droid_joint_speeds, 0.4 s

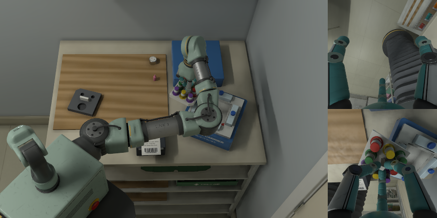R joints 90 137 -79 97 -132 125 -88, -11 -687 1027, 0 0 -100, -100 -9 0, 9, tips 0 -12 146, 11 7 146, -11 6 146. L joints 105 22 -89 103 -112 114 -46, 448 56 1085, 0 0 -100, 0 -100 0, 142, tips 0 82 147, 71 -41 147, -71 -41 147. Torso joints 384. Base. Camera -466 174 2362, 29 -45 -84, -80 -59 4

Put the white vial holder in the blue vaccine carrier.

[-0.08, 0.21, -0.09, -0.50, 0.10, -0.19, -0.83, 1.00, 0.000, 0.000, 0.000, 0.000, 0.000, 0.000, 0.000, 0.000, 0.000, 0.01, 0.00, 0.00, -0.01, 0.01, 0.01, -0.01, 0.00, 0.000, 0.000, 0.000, 0.000, 0.000, 0.000, 0.000, 0.000, 0.000, -0.007, 0.000, 0.000, 0.000]
